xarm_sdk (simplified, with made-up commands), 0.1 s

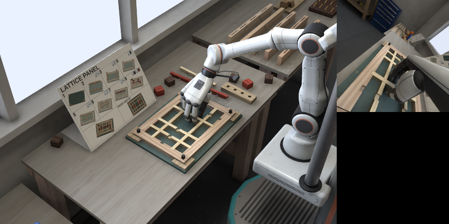R 474 196 24, 4 2 -100, 4 100 2, 25, tips 21 43 177, 34 89 178, 9 89 177, -14 57 92, -31 56 84. Base. Camera -312 1368 1318, 47 -58 -67, -78 -63 0
arm.set_servo_cartesian([473.9, 195.7, 24.3, 178.9, 2.5, 177.5])
arm.set_gripper_position(153)
arm.move_thumb(20.8, 43.3, 176.9)
arm.move_index(33.7, 89.3, 178.2)
arm.move_middle(9.3, 88.8, 177.4)
arm.move_ring(-14.1, 57.4, 91.7)
arm.move_little(-30.8, 56.3, 83.6)
base.move(0.0, 0.0, 0.0)

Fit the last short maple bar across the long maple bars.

arm.set_servo_cartesian([473.7, 195.6, 29.6, 178.9, 2.5, 177.5])
arm.set_gripper_position(151)
arm.move_thumb(21.0, 43.0, 176.9)
arm.move_index(33.7, 89.6, 178.2)
arm.move_middle(9.2, 88.9, 177.4)
arm.move_ring(-14.1, 57.4, 92.8)
arm.move_little(-29.9, 55.2, 84.4)
base.move(0.0, 0.1, 0.0)
